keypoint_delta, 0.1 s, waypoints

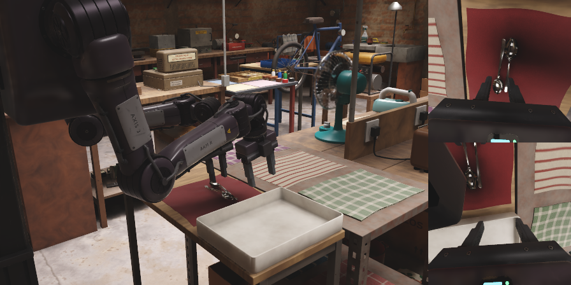R 117 432 1034, 16 98 12, 79 -20 58, 67. L -3 473 1147, 11 99 5, -80 12 -58, 33. Base. Camera 526, -1 30 95, 100 3 0

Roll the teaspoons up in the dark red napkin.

R487511518510500507502496501 L499500531498501495506499501 B500500500
